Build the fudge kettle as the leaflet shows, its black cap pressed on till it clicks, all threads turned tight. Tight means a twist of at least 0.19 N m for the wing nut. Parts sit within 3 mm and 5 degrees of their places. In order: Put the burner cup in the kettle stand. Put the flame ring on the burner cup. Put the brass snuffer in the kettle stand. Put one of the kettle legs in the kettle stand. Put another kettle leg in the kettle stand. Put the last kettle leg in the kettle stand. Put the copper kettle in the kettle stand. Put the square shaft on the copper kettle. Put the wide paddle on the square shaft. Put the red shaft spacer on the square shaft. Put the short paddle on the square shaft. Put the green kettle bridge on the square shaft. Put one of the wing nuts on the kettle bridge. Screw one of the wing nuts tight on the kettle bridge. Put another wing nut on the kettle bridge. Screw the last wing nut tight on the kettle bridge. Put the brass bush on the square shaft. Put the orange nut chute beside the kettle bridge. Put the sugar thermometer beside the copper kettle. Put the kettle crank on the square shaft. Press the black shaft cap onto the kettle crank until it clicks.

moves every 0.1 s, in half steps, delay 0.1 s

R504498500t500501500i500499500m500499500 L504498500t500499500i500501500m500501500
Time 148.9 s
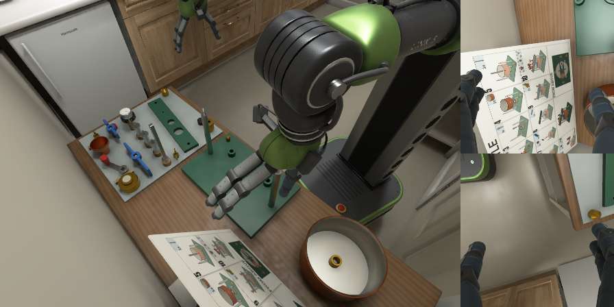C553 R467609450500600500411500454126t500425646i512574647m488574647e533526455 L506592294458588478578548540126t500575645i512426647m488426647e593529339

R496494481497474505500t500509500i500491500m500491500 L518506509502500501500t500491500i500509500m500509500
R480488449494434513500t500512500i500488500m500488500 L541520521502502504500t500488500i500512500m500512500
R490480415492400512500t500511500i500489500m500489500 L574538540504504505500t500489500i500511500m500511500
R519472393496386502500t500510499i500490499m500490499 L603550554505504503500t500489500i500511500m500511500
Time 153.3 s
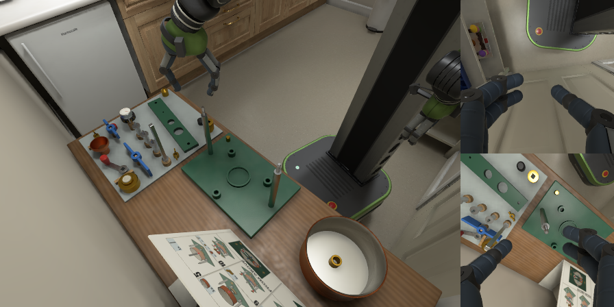C553 R472590364500600500600500492062t500460646i512539647m488539647e548537428 L623637365499600500586501551034t500526646i512475647m488475647e676543394

B545454533
B547453534
B548453535
B546453535
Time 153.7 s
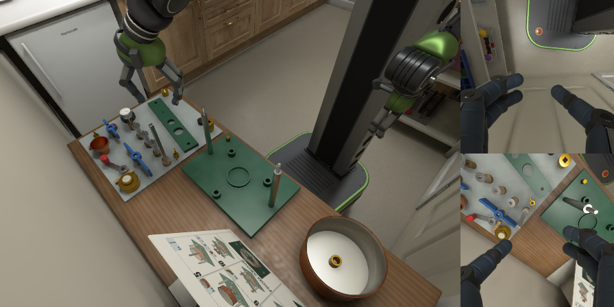C553 R452591356500600500600500502062t500460646i512539647m488539647e523537427 L602637371499600500580500560034t500526646i512475647m488475647e653544406

B544455533
B540459530
B535465526
L506498500500500500500 B528471521
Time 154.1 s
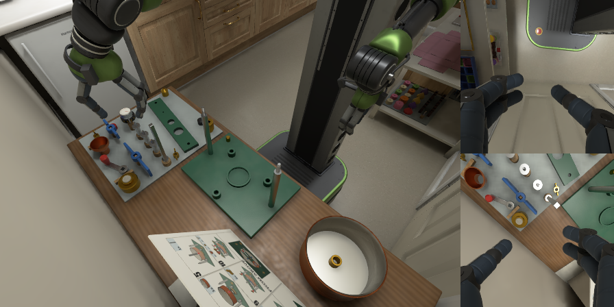C553 R434591346500600500599500512062t500460646i512539647m488539647e498537423 L582637375500600500574500567034t500526646i512475647m488475647e629543415

B521477516
R510496499 L507500499 B513485510
B506494505
hold
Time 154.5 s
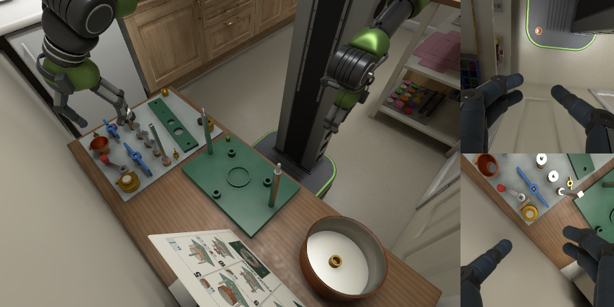C553 R426591341500600500599500516062t500460646i512539647m488539647e485537421 L573637377500600500571500570034t500526646i512475647m488475647e617543419

hold
hold
hold
hold
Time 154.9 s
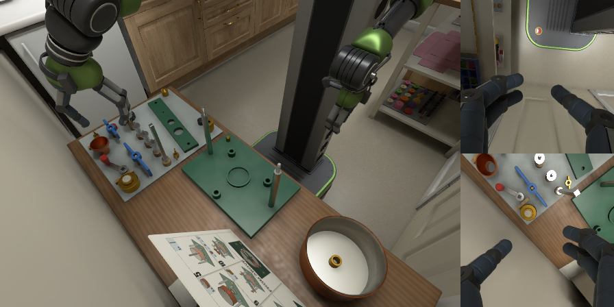C553 R428590341500600500599500516062t500460646i512539647m488539647e485537420 L574637376500600500571500570034t500526646i512475647m488475647e617543419

hold
hold
hold
hold
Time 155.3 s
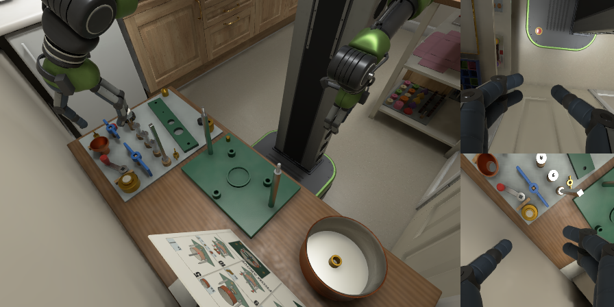C553 R427591341500600500599500516062t500460646i512539647m488539647e484537420 L573637376500600500571500570034t500526646i512475647m488475647e616544419

hold
hold
hold
R481524493
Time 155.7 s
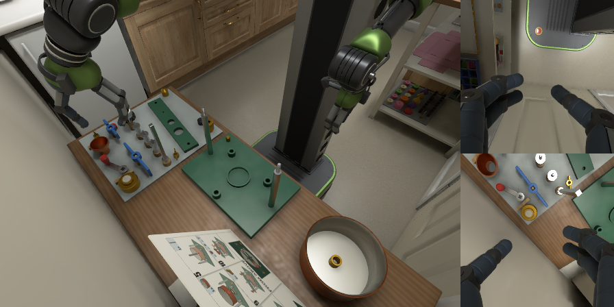C553 R427591341500600500599500516062t500460646i512539647m488539647e484537420 L574637376500600500571500570034t500526646i512475647m488475647e616543419

R464548486
R463568484500502500500
R473568489
R486550496
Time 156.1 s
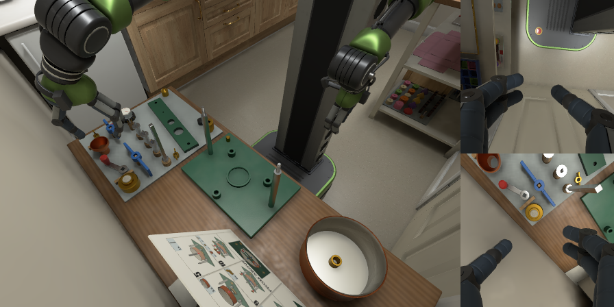C553 R422599338500600500599500516062t500460646i512539647m488539647e481534417 L573637376500600500571500570034t500526646i512475647m488475647e616544419

hold
hold
hold
R501498502
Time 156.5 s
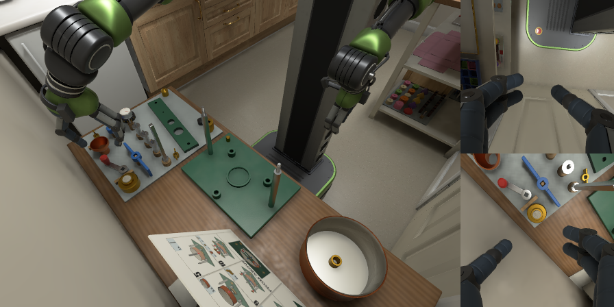C553 R421604338500600500599500515062t500460646i512539647m488539647e480531415 L574637376500600500571500570034t500526646i512475647m488475647e616543419

hold
hold
R501502502 L501502502
R501510502e500514500 L501512502e500514500
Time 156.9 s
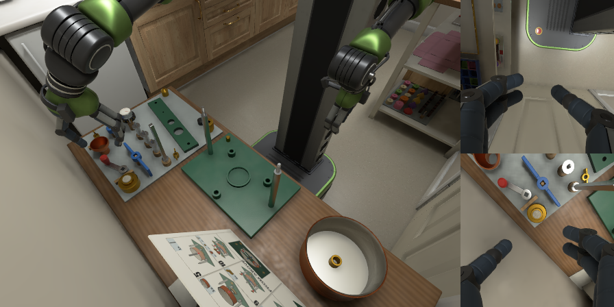C553 R421604338500600500599500515062t500460646i512539647m488539647e480531415 L573637376500600500571500570034t500526646i512475647m488475647e616543419

R503524503e500528500 L501526502e500528500
R501542504e500544500 L501542502e499544498
R500556503e499548498 L500556503e497552497
R500566503e497550497 L500566503e496556495
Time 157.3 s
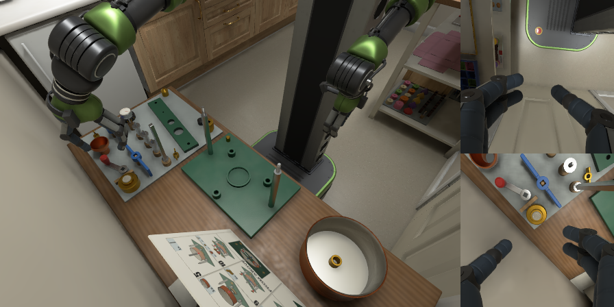C553 R421609338500600500599500515062t500460646i512539647m488539647e480535415 L574642376500600500571500570034t500526646i512475647m488475647e616547419

R500560500e497550497 L500562503e497556497
R501554502e499552498 L501556502e499554498
R501548502e500554500 L501550502e500554500
R501552502e500554500 L501552502e499554498
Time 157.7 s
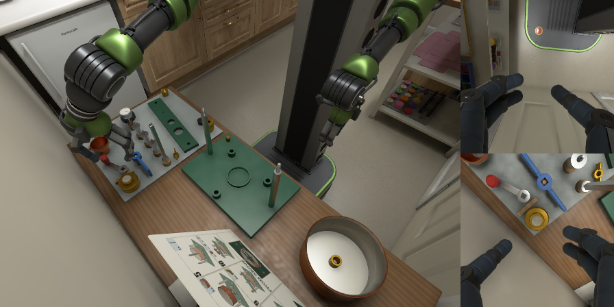C553 R421620338500600500599500515062t500460646i512539647m488539647e479544414 L573653376500600500571500570034t500526646i512475647m488475647e616557418

R500552503e500554500 L501552502e500554500
R500552503e500554500 L501554502e499554498
R500552503e500554500 L501554502e499554498
R501552502e500554500 L501552502e499554498
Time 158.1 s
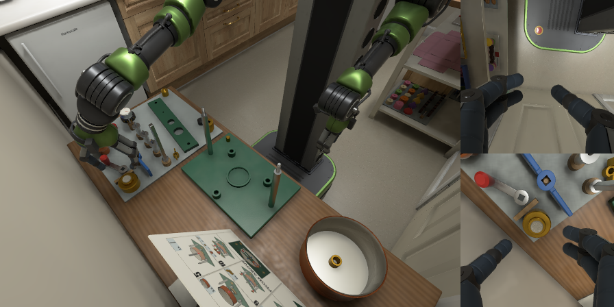C553 R421629338500600500599500515062t500460646i512539647m488539647e479553414 L574662376500600500571500570034t500526646i512475647m488475647e616566419

R501550502e500554500 L501550502e500554500
R501542502e501556502 L501542502e501552502
R501530502e500546503 L500532503e503542503
hold
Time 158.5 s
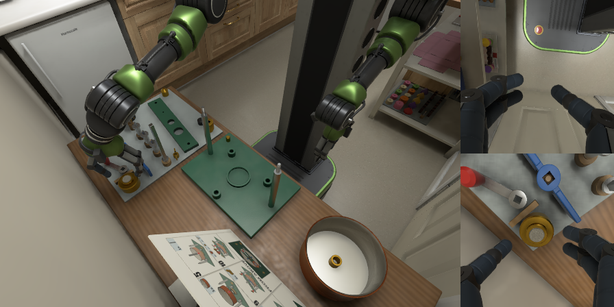C553 R421637338500600500599500515062t500460646i512539647m488539647e479563414 L574670376500600500571500570034t500526646i512475647m488475647e616575419

hold
hold
R500488500t500502500i500498500m500498500
R497478497t500505499i500496499m500496499 L500500500
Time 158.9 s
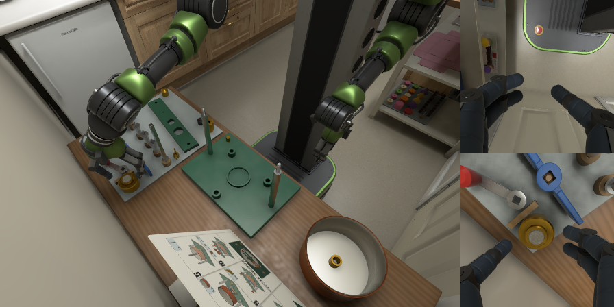C553 R421638338500600500599500515062t500460646i512539647m488539647e480566415 L574671377500600500571500570034t500526646i512475647m488475647e617578419

R497478497t500501500i500499500m500499500
hold
Ri500501500m500501500
R500498503497500500500
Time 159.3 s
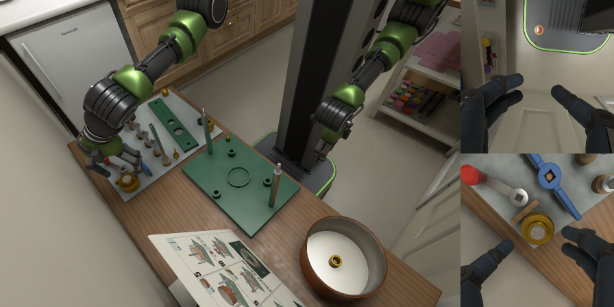C553 R421636337500600500599500515059t500462645i512538647m488538647e479566414 L573671376500600500571500570034t500526646i512475647m488475647e616578419

hold
hold
R501500502500500500500
hold
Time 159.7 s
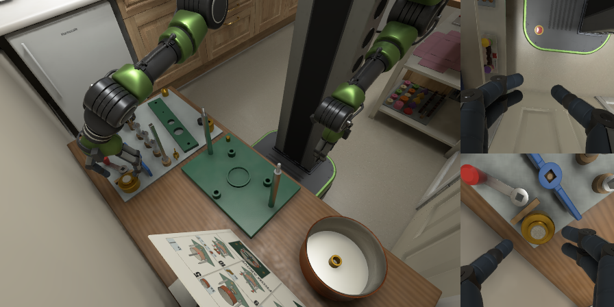C553 R421636337500600499599500515059t500461646i512538646m488538646e480567415 L573671376500600500571500570034t500526646i512475647m488475647e616578419

hold
hold
hold
L501500502
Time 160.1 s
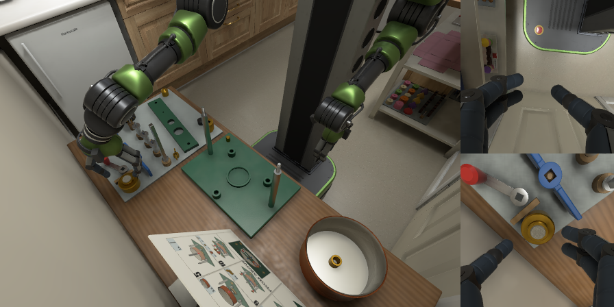C553 R421636337500600499599500515059t500461646i512538646m488538646e479566415 L573671376500600500571500570034t500526646i512475647m488475647e616578419

R500504503e499504498 L501506502e499506498
R500514503e499514498 L501516502e499516498
R500518503e499518498 L501518502e500520500
R501512502 L501512502
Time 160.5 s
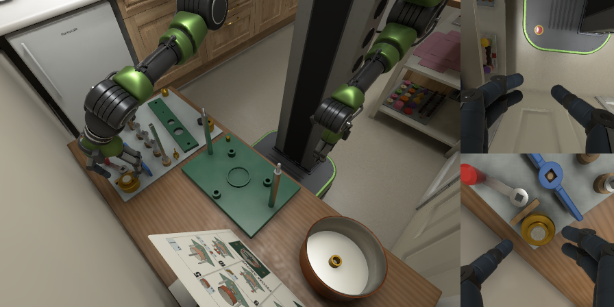C553 R421637337500600499599500515059t500461646i512538646m488538646e479567415 L574673376500600500571500570034t500526646i512475647m488475647e616579419

hold
hold
hold
R503520503
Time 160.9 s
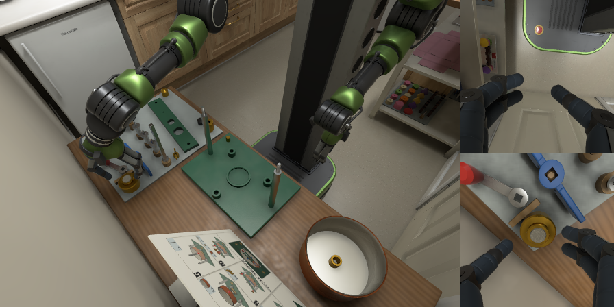C553 R421638337500600499599500515059t500461646i512538646m488538646e479569415 L574674376500600500571500570034t500526646i512475647m488475647e616581419

R501540502
R500550503501502502500 L498500501
R498544501
R501528502
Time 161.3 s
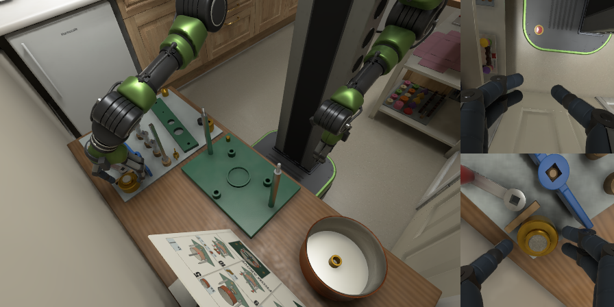C553 R421645337500600500599500515059t500461646i512538646m488538646e479568414 L574674377500600500571500570034t500526646i512475647m488475647e616581419

L501500502
hold
hold
R500498503
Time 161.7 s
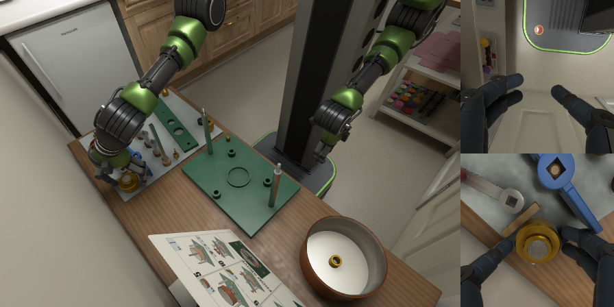C553 R421647337499600500599501514059t500461646i512538646m488538646e478566412 L574674376500600500571500570034t500526646i512475647m488475647e616581419

hold
hold
hold
R498498501
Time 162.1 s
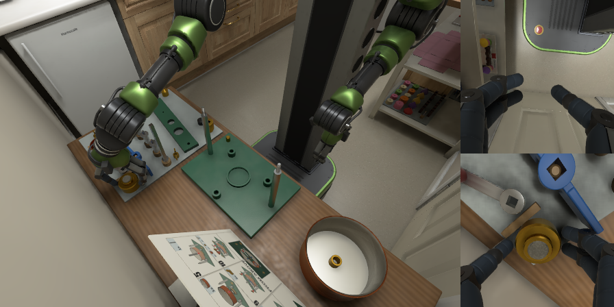C553 R421647337499600500599501514059t500461646i512538646m488538646e478567412 L574674376500600500571500570034t500526646i512475647m488475647e616581419

hold
hold
hold
Rt500504500i500496500m500496500
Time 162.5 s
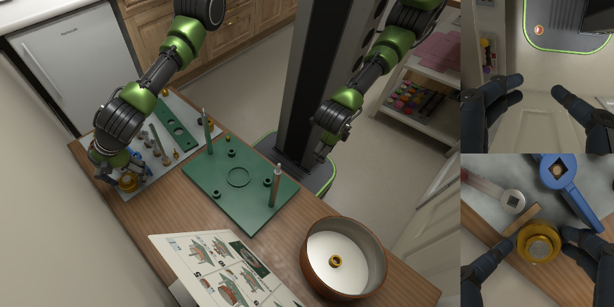C553 R420647337499600500599501514059t500461646i512538646m488538646e478566412 L574674376500600500571500570034t500526646i512475647m488475647e616581419

Rt500505500i500495500m500495500
Rt500505500i500495500m500495500
Rt500501500i500499500m500499500
Rt500506498i500495499m500495499
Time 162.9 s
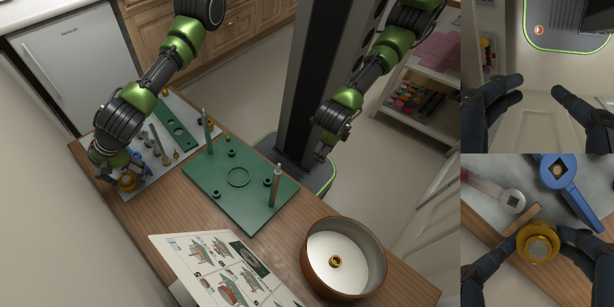C553 R420647337499600500599501514052t500465646i512534647m488534647e478566412 L574674376500600500571500570034t500526646i512475647m488475647e616581419

Rt500512497i500491498m500491498
R501494502t500516496i500488498m500488498
R504474499t500514497
R515452496t500515497i500487498m500487498
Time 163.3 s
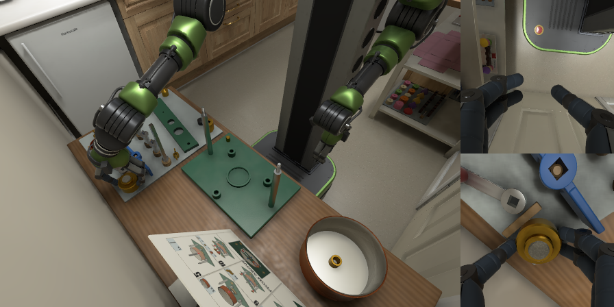C553 R420647337499600500599501514048t500468645i512533646m488533646e478566412 L574674376500600500571500570034t500526646i512475647m488475647e616581419

R541434486500504500500
R573430478500510500500
R600434473500512500500
R616444476500514500500
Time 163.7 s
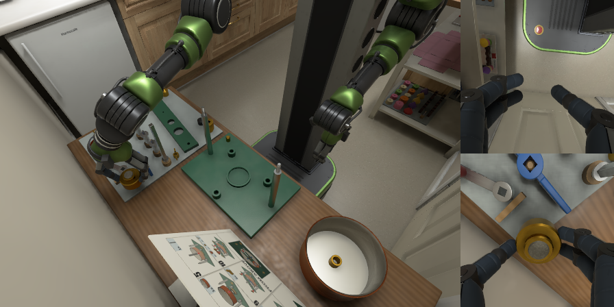C553 R428637334499600500599501511048t500468645i512532646m488533646e482569414 L574674377500600500571500570034t500526646i512475647m488475647e616581419

R624458482502512499500
R628470491502510499500
R630484502502508499500
R632492511
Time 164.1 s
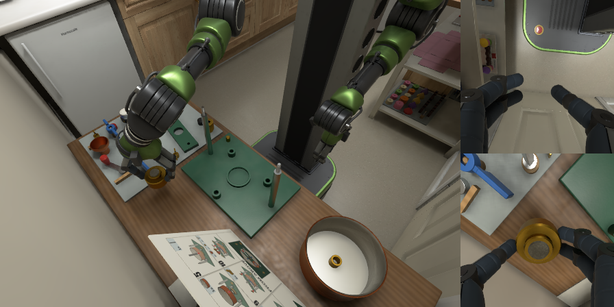C553 R449630331499600500600501505048t500468645i512532646m488533646e491572414 L574674376500600500571500570034t500526646i512475647m488475647e616581419

R630502521
R628510528
R628518533
R628522536500498500500
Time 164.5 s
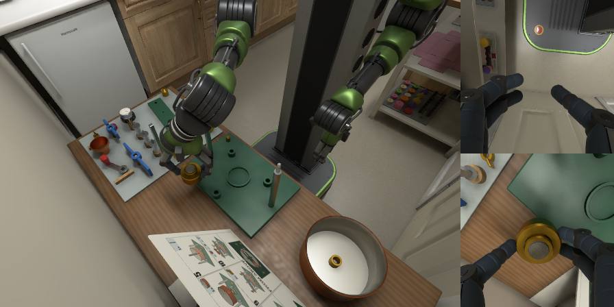C553 R471631334499600500600501503048t500468645i512532646m488533646e501577419 L574674376500600500571500570034t500526646i512475647m488475647e616581419

R626526537
R619528538500496500500
R594538531
R566546523502496499500
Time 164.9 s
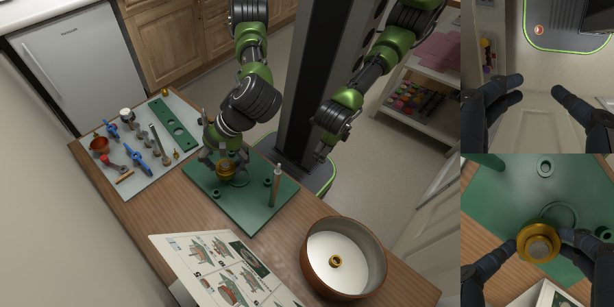C553 R493636340499600500600501504048t500468645i512532646m488533646e509581426 L574674376500600500571500570034t500526646i512475647m488475647e616581419

R534536513
hold
R504504502499500498500
hold
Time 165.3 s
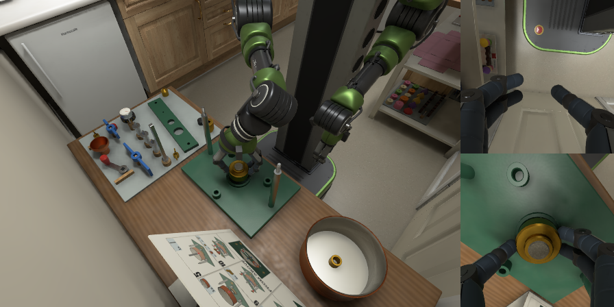C553 R499641341499600501600501506048t500468645i512532646m488533646e511582428 L574674376500600500571500570034t500526646i512475647m488475647e616581419

hold
hold
R497498500499500498500
R496498498499500496500
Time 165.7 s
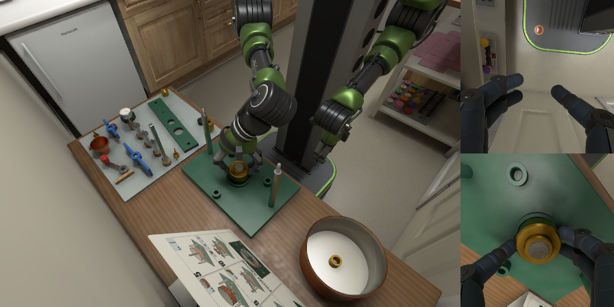C553 R499641341499600500600501506048t500468645i512532646m488533646e511582428 L574674376500600500571500570034t500526646i512475647m488475647e616581419

R496504498
R498510501
R500516503
R500516503
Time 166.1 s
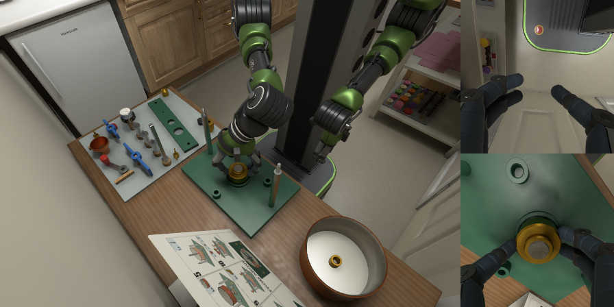C553 R498643341501600500600499505048t500468645i512532646m488533646e511582428 L574674376500600500571500570034t500526646i512475647m488475647e616581419

R500512503
hold
hold
hold
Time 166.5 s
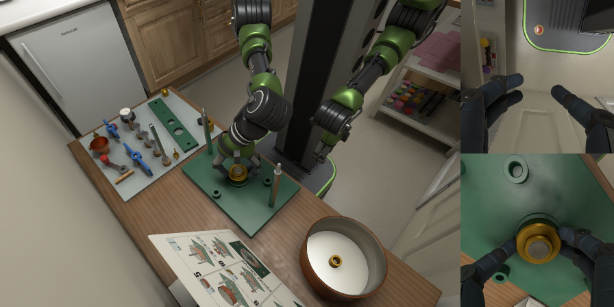C553 R498645341501600500600499505048t500468645i512532646m488533646e511582428 L574674376500600500571500570034t500526646i512475647m488475647e616581419

hold
Rt500507499i500494499m500494499
R501498502t500499500i500499500m500499500
Rt500499500i500502500m500502500
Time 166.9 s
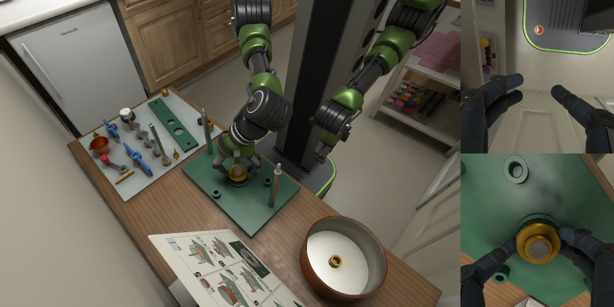C553 R498645341501600500600499506049t500467645i512533646m488533646e511582428 L574674376500600500571500570034t500526646i512475647m488475647e616581419

Rt500498500i500503500m500503500
Rt500497500i500504500m500504500
Rt500496500i500504500m500504500
hold
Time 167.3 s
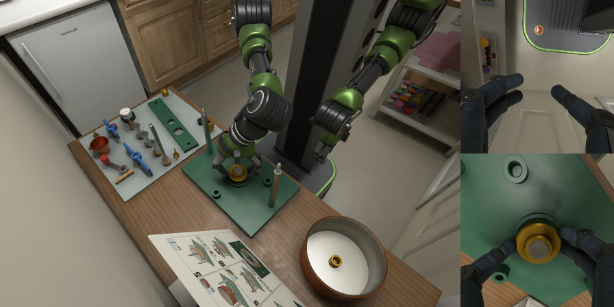C553 R498645341501600500600499506055t500464645i512536647m488536647e511582428 L574674376500600500571500570034t500526646i512475647m488475647e616581419

hold
R500482503
R500454503t500499500
R498420504
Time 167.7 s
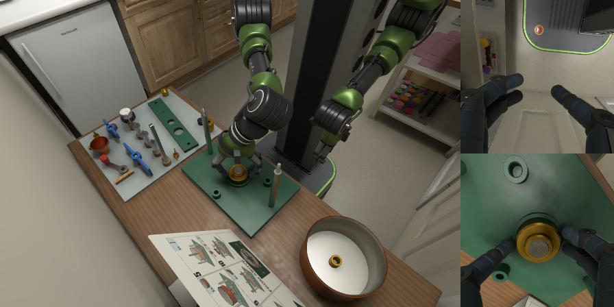C553 R498643341501600500600499505059t500462645i512538646m488538647e511582428 L574674376500600500571500570034t500526646i512475647m488475647e616581419

R492392506t500499501
R485376513
R473372520500498500500
R458378531
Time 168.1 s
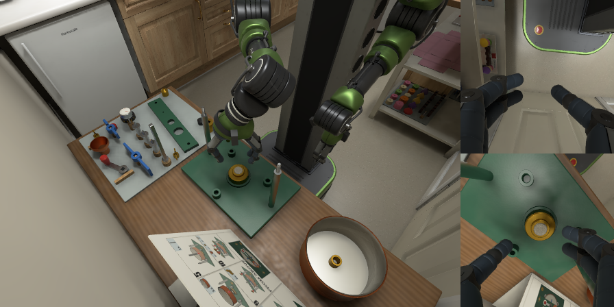C553 R497626342501600500600499506061t500461646i512538646m488538647e511582428 L574674376500600500571500570034t500526646i512475647m488475647e616581419

R441386539
R428398551501498502500
R416412558
R408428565
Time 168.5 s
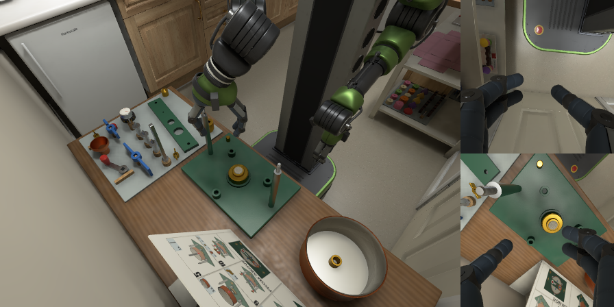C553 R487606348501600499600499507061t500461646i512538646m488538647e508583429 L574674376500600500571500570034t500526646i512475647m488475647e616581419

R399442570
R395456574
R390468575
R389482576
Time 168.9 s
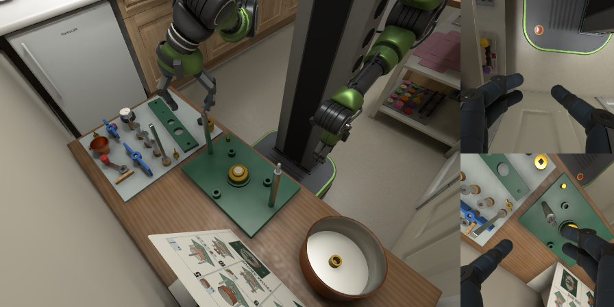C553 R470597360501600500600499507061t500461646i512538646m488538647e503584433 L574674376500600500571500570034t500526646i512475647m488475647e616581419

R389496576
R390512577500502503500
R393526575
R395540574
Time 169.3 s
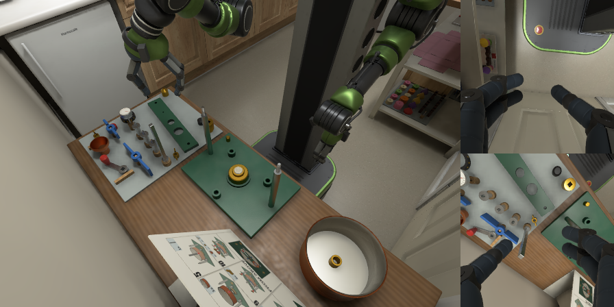C553 R450597373501600500600499507061t500461646i512538646m488538647e497586440 L574674376500600500571500570034t500526646i512475647m488475647e616581419

R399552570501502502500
R402564567
R407572563
R411580562498502501500
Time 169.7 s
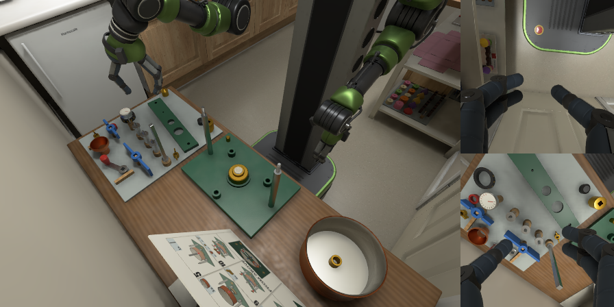C553 R433606384501600500600499506061t500461646i512538646m488538647e495588448 L574674377500600500571500570034t500526646i512475647m488475647e616581419

R415584561
R415586561
R416586558
R416588558
